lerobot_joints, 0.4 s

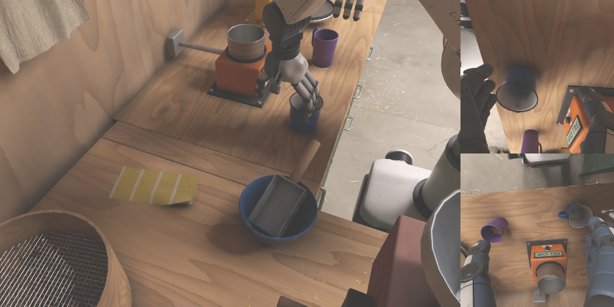R joints 156 29 70 115 -48 -80 -15, 433 -82 296, 0 0 -100, 0 100 0, 126, tips 0 -75 145, 23 74 147, 0 74 147, -23 74 147. L joints 158 15 24 114 -29 -36 -146, 519 135 125, -2 -16 -99, 100 -2 -1, 115, tips 0 67 145, 23 -65 147, 0 -65 147, -23 -65 147. Torso joints 130. Camera 334 828 689, 30 -61 -73, -91 -41 -3
{"right_j1.pos": 155.8, "right_j2.pos": 28.9, "right_j3.pos": 70.3, "right_j4.pos": 115.5, "right_j5.pos": -47.8, "right_j6.pos": -80.0, "right_j7.pos": -15.0, "right_grip.pos": 100, "right_thumb_x.pos": 0.0, "right_thumb_y.pos": -75.3, "right_thumb_z.pos": 145.1, "right_index_x.pos": 23.0, "right_index_y.pos": 73.7, "right_index_z.pos": 146.7, "right_middle_x.pos": 0.0, "right_middle_y.pos": 73.7, "right_middle_z.pos": 146.7, "right_ring_x.pos": -23.0, "right_ring_y.pos": 73.7, "right_ring_z.pos": 146.7, "left_j1.pos": 158.0, "left_j2.pos": 15.0, "left_j3.pos": 24.3, "left_j4.pos": 114.3, "left_j5.pos": -29.4, "left_j6.pos": -36.5, "left_j7.pos": -145.5, "left_grip.pos": 91, "left_thumb_x.pos": 0.0, "left_thumb_y.pos": 67.2, "left_thumb_z.pos": 145.3, "left_index_x.pos": 23.0, "left_index_y.pos": -65.1, "left_index_z.pos": 146.6, "left_middle_x.pos": 0.0, "left_middle_y.pos": -65.2, "left_middle_z.pos": 146.8, "left_ring_x.pos": -23.0, "left_ring_y.pos": -65.2, "left_ring_z.pos": 146.7, "t1.pos": 130.2}

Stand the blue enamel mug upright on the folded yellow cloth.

{"right_j1.pos": 155.7, "right_j2.pos": 28.7, "right_j3.pos": 70.2, "right_j4.pos": 115.4, "right_j5.pos": -47.8, "right_j6.pos": -80.0, "right_j7.pos": -15.0, "right_grip.pos": 100, "right_thumb_x.pos": 0.0, "right_thumb_y.pos": -75.3, "right_thumb_z.pos": 145.1, "right_index_x.pos": 23.0, "right_index_y.pos": 73.6, "right_index_z.pos": 146.8, "right_middle_x.pos": 0.0, "right_middle_y.pos": 73.6, "right_middle_z.pos": 146.8, "right_ring_x.pos": -23.0, "right_ring_y.pos": 73.6, "right_ring_z.pos": 146.8, "left_j1.pos": 156.9, "left_j2.pos": 14.4, "left_j3.pos": 33.6, "left_j4.pos": 118.0, "left_j5.pos": -32.9, "left_j6.pos": -36.2, "left_j7.pos": -144.7, "left_grip.pos": 91, "left_thumb_x.pos": 0.0, "left_thumb_y.pos": 67.5, "left_thumb_z.pos": 145.3, "left_index_x.pos": 23.0, "left_index_y.pos": -65.7, "left_index_z.pos": 146.2, "left_middle_x.pos": 0.0, "left_middle_y.pos": -64.7, "left_middle_z.pos": 146.6, "left_ring_x.pos": -23.0, "left_ring_y.pos": -65.6, "left_ring_z.pos": 146.6, "t1.pos": 130.3}
